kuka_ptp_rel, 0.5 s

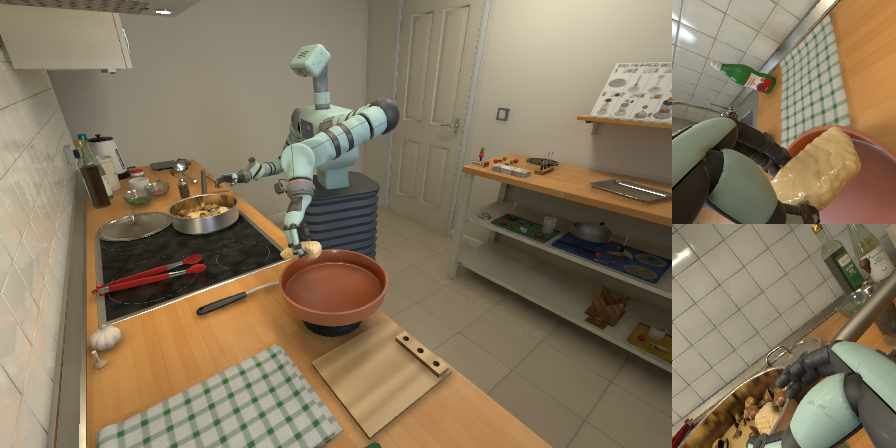R joints 13 38 -38 121 -11 -29 146, 445 -59 1004, 35 93 -10, 94 -35 0, 46, tips 13 10 104, 18 69 105, 3 69 105. L joints 85 119 -101 93 86 -69 70, 309 718 1081, -24 18 -95, -60 -80 0, 33, tips 13 -14 104, 18 -59 106, 3 -60 105. Torso joints 305. Base. Camera 460 1313 1437, -32 -84 -44, -93 36 -1

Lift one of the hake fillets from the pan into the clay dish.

R: PTP_REL {A1 0.02, A2 0.05, A3 0.04, A4 -0.06, A5 0.02, A6 0.10, A7 0.03}
R: GRIP(46.1)
L: PTP_REL {A1 2.30, A2 1.50, A3 -9.94, A4 -16.53, A5 7.20, A6 16.20, A7 -24.96}
L: GRIP(18.1)
